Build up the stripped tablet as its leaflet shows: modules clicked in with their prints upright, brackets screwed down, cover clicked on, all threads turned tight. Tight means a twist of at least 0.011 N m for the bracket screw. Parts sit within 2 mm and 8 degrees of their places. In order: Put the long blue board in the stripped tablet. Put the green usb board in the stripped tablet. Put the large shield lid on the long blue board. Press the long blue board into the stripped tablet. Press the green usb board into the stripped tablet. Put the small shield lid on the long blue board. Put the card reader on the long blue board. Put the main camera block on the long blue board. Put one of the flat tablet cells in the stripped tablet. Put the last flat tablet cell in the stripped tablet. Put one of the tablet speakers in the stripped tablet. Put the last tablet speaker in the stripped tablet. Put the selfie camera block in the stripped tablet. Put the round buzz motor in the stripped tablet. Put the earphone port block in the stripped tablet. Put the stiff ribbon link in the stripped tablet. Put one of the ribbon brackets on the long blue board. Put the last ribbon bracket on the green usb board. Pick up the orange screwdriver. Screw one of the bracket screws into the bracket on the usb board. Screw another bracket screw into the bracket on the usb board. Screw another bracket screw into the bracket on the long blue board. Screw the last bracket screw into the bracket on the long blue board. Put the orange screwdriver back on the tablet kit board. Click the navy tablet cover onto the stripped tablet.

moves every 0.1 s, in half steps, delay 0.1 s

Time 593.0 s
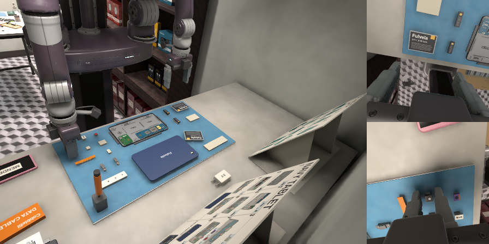C537 R429638373499600501435499576025e421512385 L509610460500600500425500434094e489487476

hold
hold
R498502501500500500497
R498502501500500500497
R496502500500500500497
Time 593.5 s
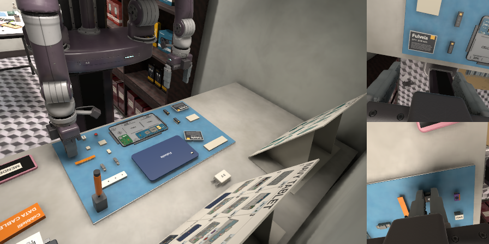C537 R429638373499600501435499576012e420512385 L509610460500600500425500434094e489487476

hold
hold
hold
R496500500
R497496502
R498482501
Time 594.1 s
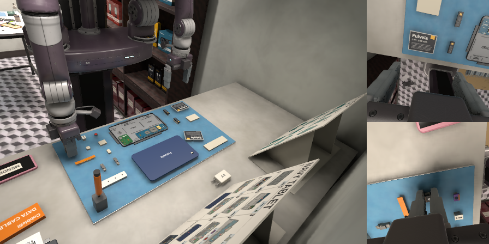C537 R429638373499600501435499576012e421512385 L509610460500600500425500434094e489487476

R505468504502494499500
R526470519502466499500
R547484536499434498500
R563494545499414498500
R572498549500406500500
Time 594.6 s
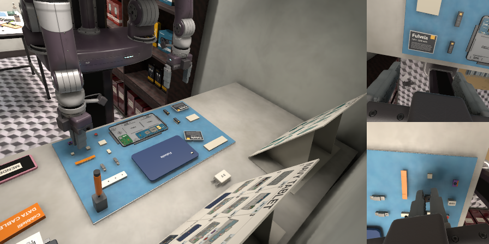C537 R436632378499600500413499550012e424507391 L509610460500600500425500434094e489487476

R573500550502404499500
R571502551502402499500
R574502552501402497500
R575502554501402497500
R574500552502402499500
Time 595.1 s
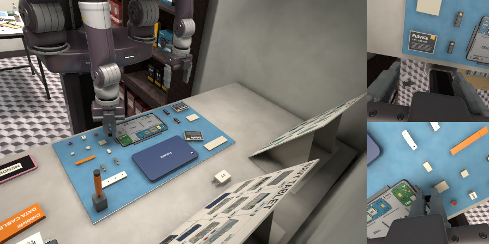C537 R457632391499600500408499462012e438507403 L509610460500600500425500434094e489487476

R574500552502404499500
R573502553502404499500
R574500552501404497500
R574500552502402499500
R574500552502402499500
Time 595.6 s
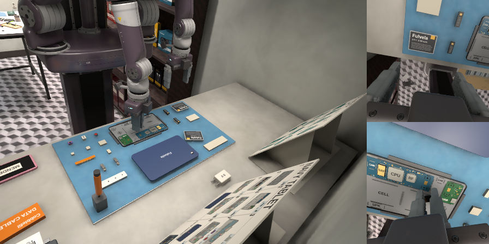C537 R478632405499600500474500403012e448510416 L509610460500600500425500434094e488487476

R573502553502404499500
R570502550499406498500
R562510544499416498500
R549518535502432499500
R527522520502460499500
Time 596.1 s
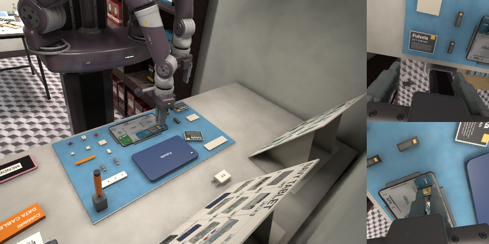C537 R497633418499600500555500417012e457516426 L509610460500600500425500434094e488487476

R507520507
R498514504501498497500
hold
R496500500
hold
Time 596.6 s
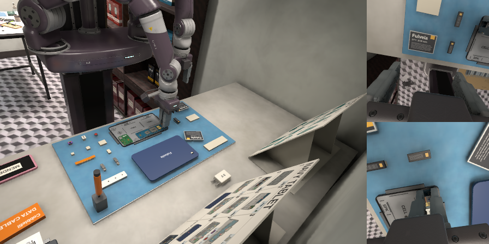C537 R500636420499600500565501424012e460520428 L509610460500600500425500434094e488487476

hold
R497508499
R499514498
R498512501
R498504501
hold
